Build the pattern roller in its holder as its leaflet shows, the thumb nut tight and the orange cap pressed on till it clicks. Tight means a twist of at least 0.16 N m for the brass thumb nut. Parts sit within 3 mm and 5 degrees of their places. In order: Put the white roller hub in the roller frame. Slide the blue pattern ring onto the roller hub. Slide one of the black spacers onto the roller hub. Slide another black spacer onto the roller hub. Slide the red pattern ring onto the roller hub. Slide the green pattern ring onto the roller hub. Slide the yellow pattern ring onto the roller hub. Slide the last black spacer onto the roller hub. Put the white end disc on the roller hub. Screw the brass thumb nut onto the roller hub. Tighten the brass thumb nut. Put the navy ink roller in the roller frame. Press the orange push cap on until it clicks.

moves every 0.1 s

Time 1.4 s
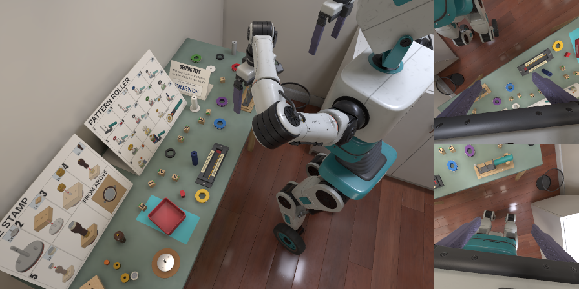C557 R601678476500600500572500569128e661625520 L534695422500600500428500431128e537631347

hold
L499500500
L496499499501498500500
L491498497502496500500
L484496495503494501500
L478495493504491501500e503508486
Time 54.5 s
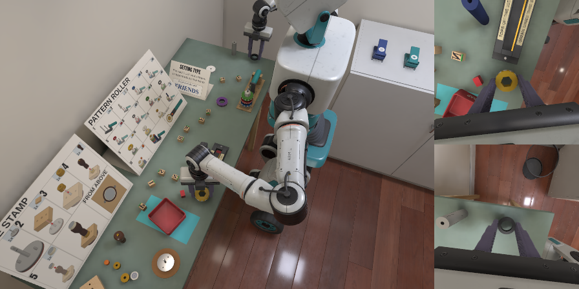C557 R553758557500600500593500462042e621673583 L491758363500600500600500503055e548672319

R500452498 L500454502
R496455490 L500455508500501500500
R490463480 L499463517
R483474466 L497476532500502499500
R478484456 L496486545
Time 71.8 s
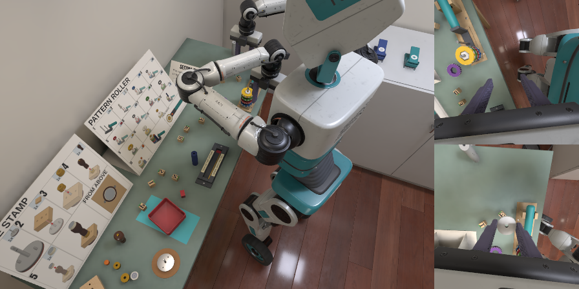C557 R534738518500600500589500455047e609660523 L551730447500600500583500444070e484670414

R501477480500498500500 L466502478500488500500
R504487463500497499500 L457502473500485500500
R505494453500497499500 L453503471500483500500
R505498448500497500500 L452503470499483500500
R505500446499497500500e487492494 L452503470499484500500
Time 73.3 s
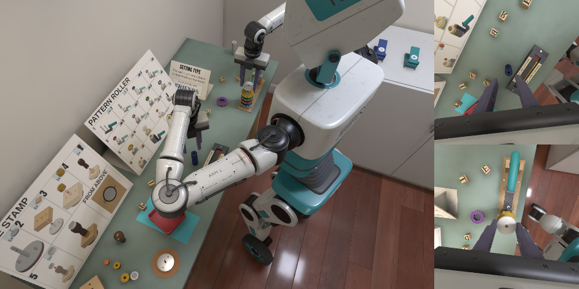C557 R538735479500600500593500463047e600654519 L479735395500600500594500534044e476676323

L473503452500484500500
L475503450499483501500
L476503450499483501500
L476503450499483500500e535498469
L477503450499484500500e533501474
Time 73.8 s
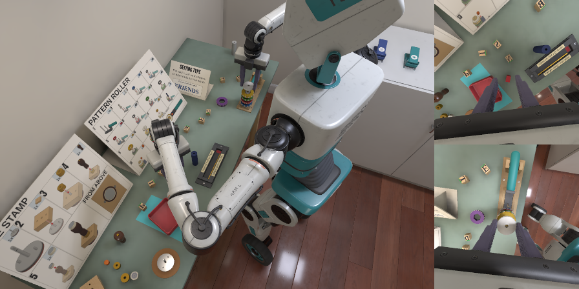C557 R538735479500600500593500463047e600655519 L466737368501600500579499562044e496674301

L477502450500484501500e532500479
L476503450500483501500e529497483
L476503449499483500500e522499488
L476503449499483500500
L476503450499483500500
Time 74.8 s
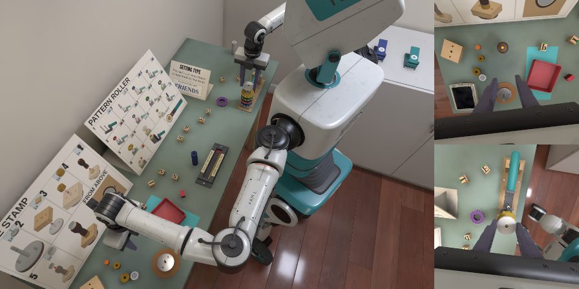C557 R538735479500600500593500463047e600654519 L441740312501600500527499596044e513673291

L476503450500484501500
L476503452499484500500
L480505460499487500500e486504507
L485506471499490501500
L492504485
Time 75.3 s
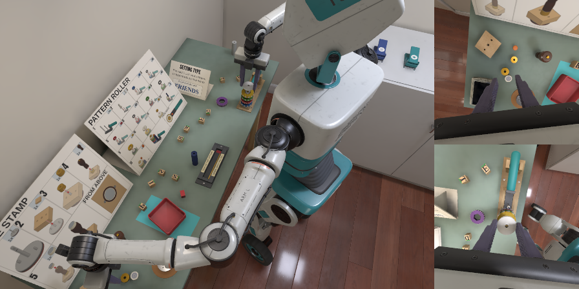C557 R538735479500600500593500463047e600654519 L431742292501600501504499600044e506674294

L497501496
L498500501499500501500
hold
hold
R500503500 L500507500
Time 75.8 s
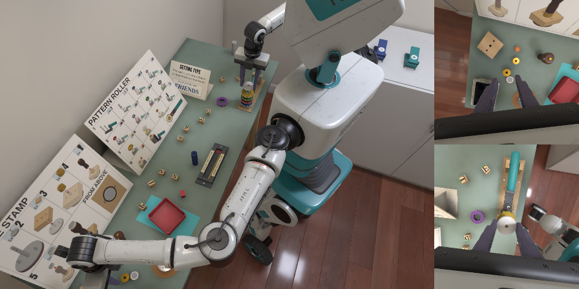C557 R538735479500600500593500463047e600654519 L430743291500600500502500600044e506674294

R500506500500499501500 L500516500
R500507500 L501527500
R500506500500500500500 L500534500
R500504500 L500535500
R500503500 L500532500
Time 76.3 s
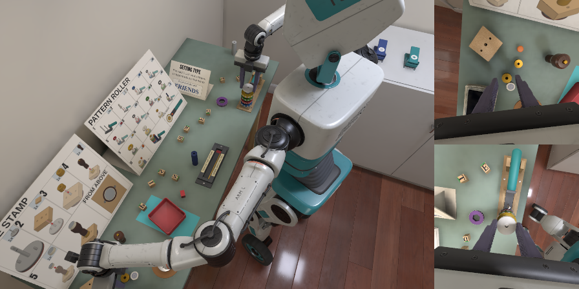C557 R538738479500600500593500463047e600656519 L430759291500600500502500600044e504675295

L500523500500500500500
L500514500500500500460
L500507500500500500460
L501503500500500500460
hold
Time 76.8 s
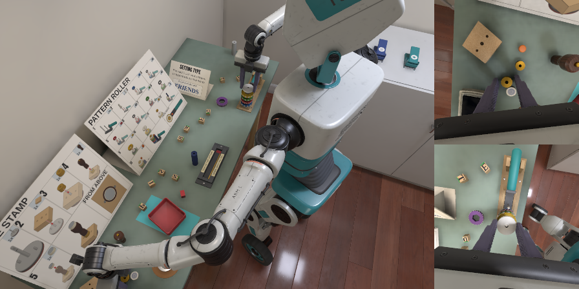C557 R538738479500600500593500463047e600656519 L431765291500600500502500600029e502675296

L500500500500500500460
hold
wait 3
R500503500
R500506500
R500508500
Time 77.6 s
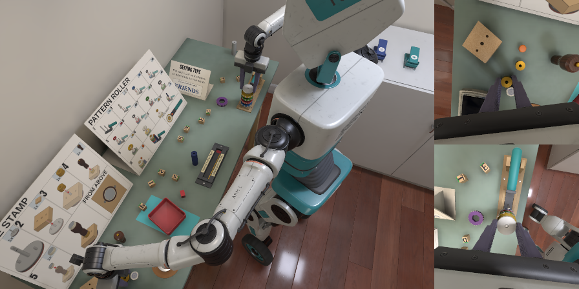C557 R538739479500600500593500463047e599657520 L431765291500600500502500600026e502675296

R500509500
R500507500
R500505500
hold
hold
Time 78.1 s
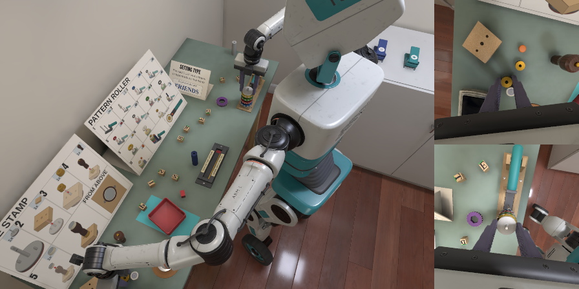C557 R538742479500600500593500463047e599658520 L431765291500600500502500600026e502675296

R500501500500500500515
hold
R500500500
hold
hold
hold
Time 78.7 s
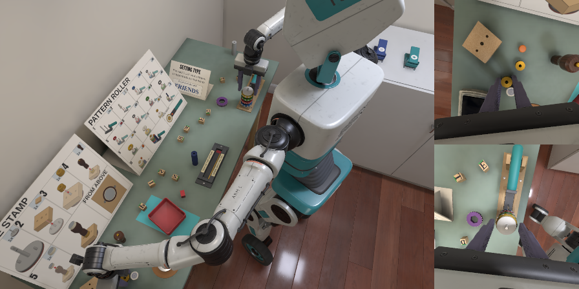C557 R538742479500600500593500463062e599658520 L431765291500600500502500600026e502675296

R500488500 L500487500e505502497
R502476501 L500473500
R511473507 L501460500500499500500
R523478515 L501452502500498500500
R534487523e543495510 L505456511500497500500
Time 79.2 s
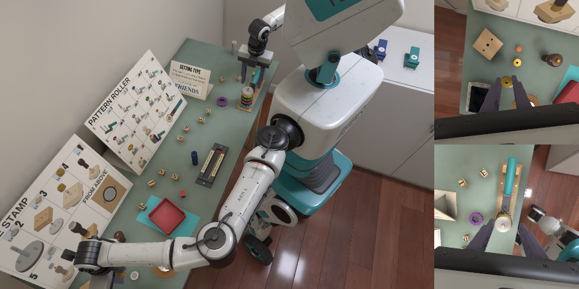C557 R543732482500600500593500463062e606654521 L431749291499600500501500600026e506674294

R542496528e552501510 L511468522500496499500e510498495
R546500530e557508508 L517482536500496499500e512501495
R546501530e558510503 L521493546500496499500e513501493
R546501530e558512499 L523497550500496500500e511499496
R545500530e557514494 L523498551501497500500e506500496
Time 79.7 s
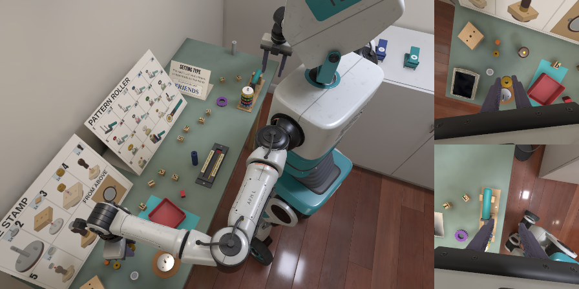C557 R564731496499600500593501463062e638658524 L438739308500600499494501600026e512673291

R545500530e554515489 L523498551501497499500e501500498
R545500530 L523498551501496499500e498499501
R546500531 L523497552501496499500e493500503
R545500530 L524497552501496499500e489501505
R536500524 L524498551501496499500e486503506
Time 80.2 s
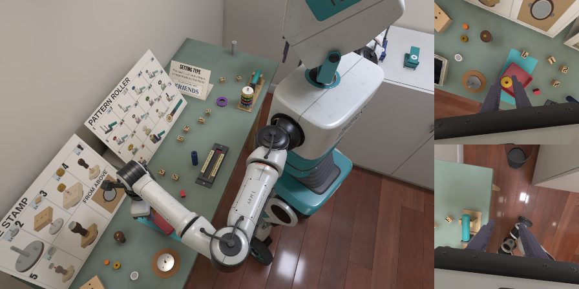C557 R591731514499600500593501463062e667669515 L452737338500600499487501599026e511673292

R525500517 L523498550501496499500
R513500510 L522498551501496500500
L523498551501496500500
L523497550500496499500
L523497550500496499500
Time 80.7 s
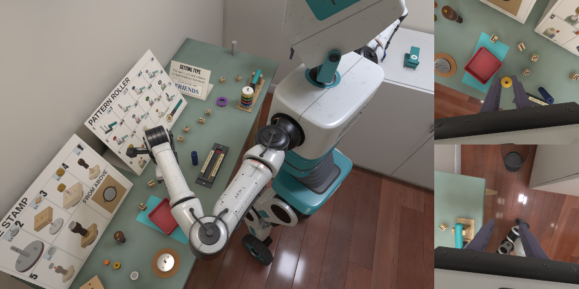C557 R598731519500600500593500463062e673672512 L464736366500600499479501598026e498674299

L523498550501496499500
L523497551501496500500
L524497550501497500500
L525497549501497500500
L526497548501496499500
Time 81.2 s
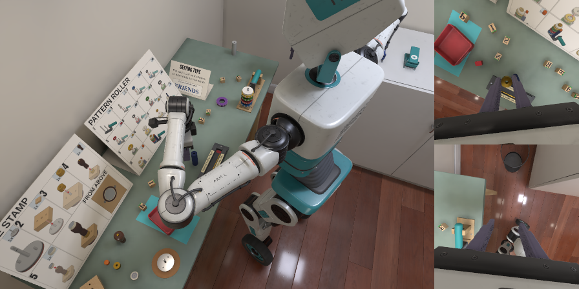C557 R598731519500600500593500463062e673672512 L476735390499600499474500596026e478676319

Re500500499 L528497548500496499500e471500552
L529497547500496500500
L530497545501496500500
L532497544501496500500
L533497544501496500500
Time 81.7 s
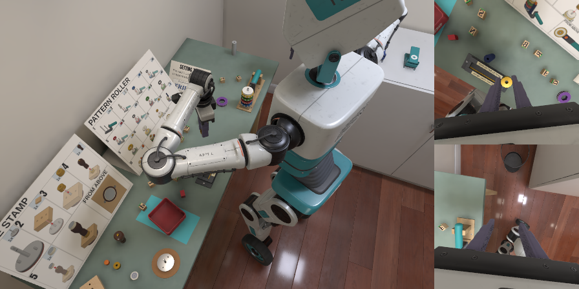C557 R598731519500600500593500463062e672671512 L492733416500600499466500594026e466676350

L533497545501496499500
L533498545501496499500e502494559
L533498544500496500500
L533497544501496500500
L533497544501496500500
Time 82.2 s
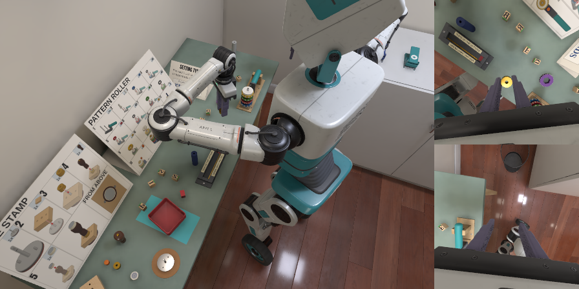C557 R598731519500600500593500463062e672671512 L510732440500600499459501591026e467674383

L533497544501496500500
L533497545501497500500
L533498545501497500500
L533498544501496500500
L532500543501496499500
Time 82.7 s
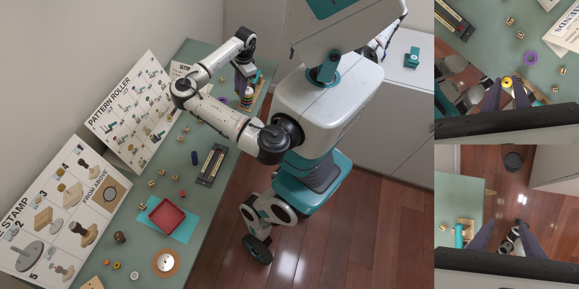C557 R598731519500600500593500463062e672671512 L530731467500600499452501588026e481672411

L526503536501497499500
L519506527501498500500
L510508514
L502509505
L499506500
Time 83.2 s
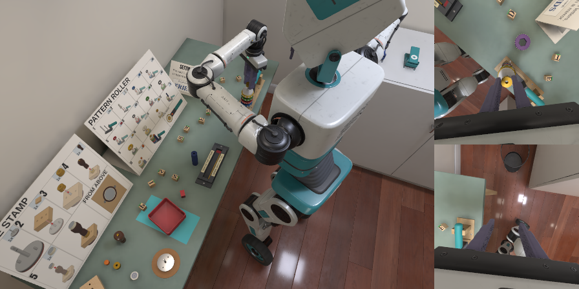C557 R598731519500600500593500463062e673671512 L538734479500600499449500586026e491673421

hold
hold
hold
L499503500
L499506500
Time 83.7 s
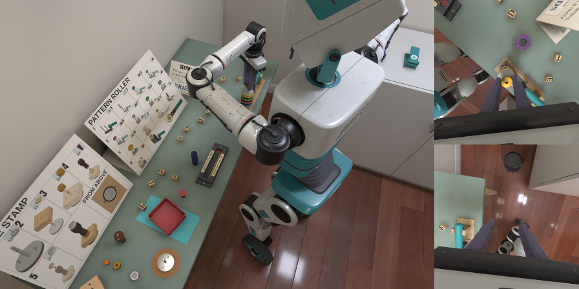C557 R598731519500600500593500463062e673671512 L538735479500600499449500586026e491673421

L499508500
L500508500501500500500
L500507500
L500504500
hold
hold
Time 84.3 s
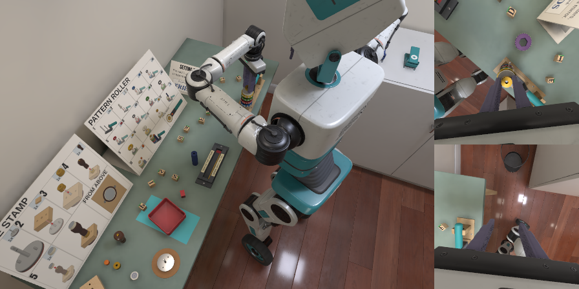C557 R598731519500600500593500463062e673671512 L538738479500600500449500586026e490675421

L500501500500523500500
L500501500500545500500
L500501500500554500500
L500501500500555500500
L500501500500555500500
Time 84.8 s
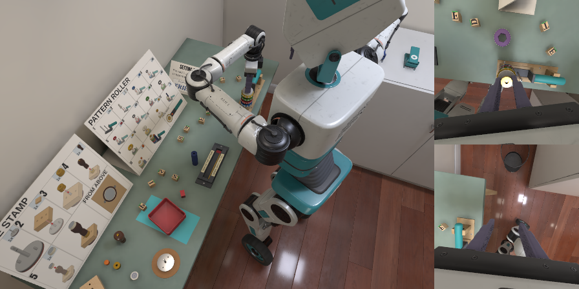C557 R598731519500600500593500463062e673671512 L538738479500600500511500599026e490675421

L500501500500555500500
L500501500500555500500
L500501500500555500500
L500501500500555500500
L500501500500555500500
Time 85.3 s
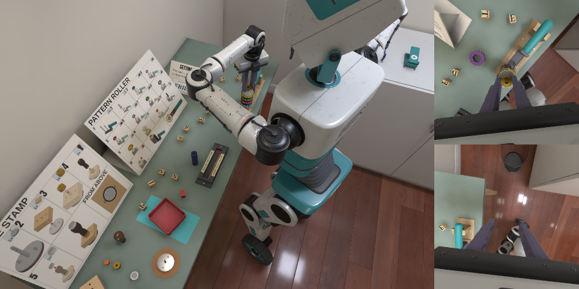C557 R598731519500600500593500463062e673671512 L538738479500600500595500532026e490675421

L500501500500555500500
L500501500500555500500
L500501500500555500500
L500501500500554500500
L500501500500554500500
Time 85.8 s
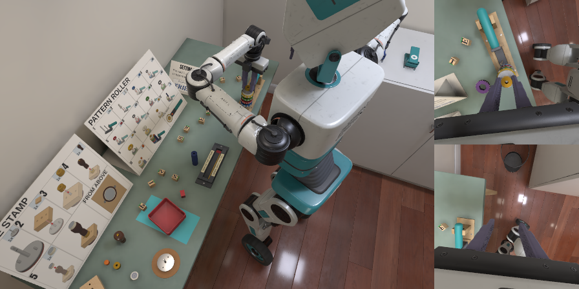C557 R598731519500600500593500463062e673671512 L538738479500600500577500436026e490675421

L500501500500555500500
L500501500500555500500
L500501500500555500500
L500501500500555500500
L500501500500555500500
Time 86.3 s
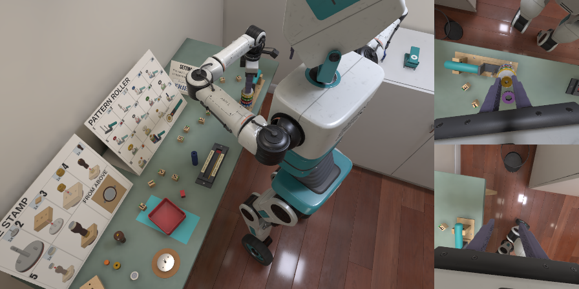C557 R598731519500600500593500463062e673671512 L538738479500600500484500401026e491674421

L500501500500555500500
L500500500500555500500
L500500500500555500500
L500500500500555500500
L500500500500555500500
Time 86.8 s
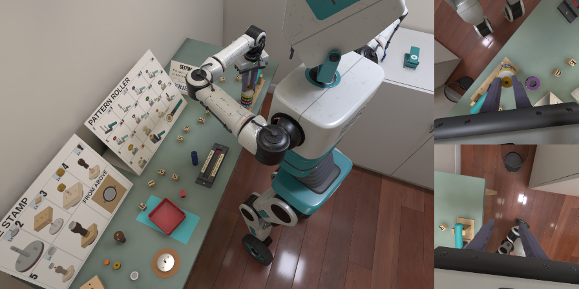C557 R598731519500600500593500463062e673671512 L538738479500600500407500463026e490674421

L500500500500555500512
L500500500500555500500
L500500500500551500500
L500500500500532500500
hold
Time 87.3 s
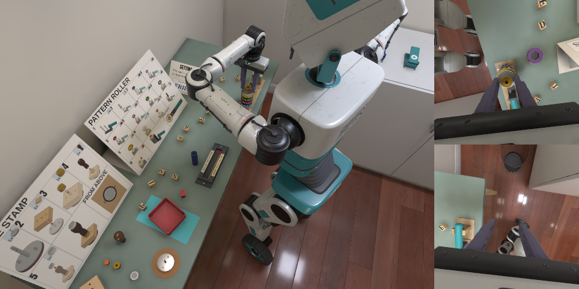C557 R598731519500600500593500463062e673671512 L538739479500600500413500549038e490674421

hold
L500500500500500500500
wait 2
L500500500500477500500
L500500500500454500500
L500500500500445500500
